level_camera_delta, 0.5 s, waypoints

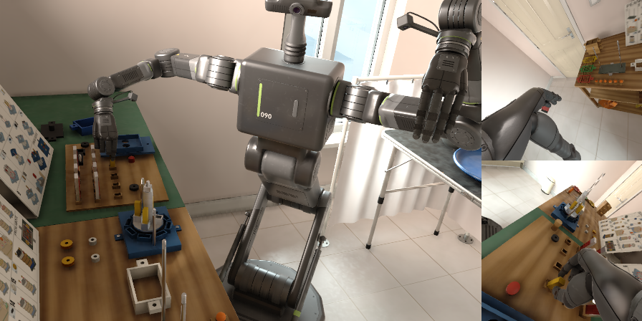R -367 754 1379, 0 100 0, 34 0 -94, 8, tips 15 30 124, 15 63 125, 6 43 74, -9 40 66, -21 39 59. L 388 338 842, 0 100 0, 40 0 91, 96, tips 15 12 123, 21 -106 124, 4 -106 125, -13 -107 122, -28 -104 102. Base. Camera 816, 4 47 88, 100 -8 0

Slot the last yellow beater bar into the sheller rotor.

R500500500500500500492t500505500i501491500m500501500r500500500l500500500 L500500500 B500500500
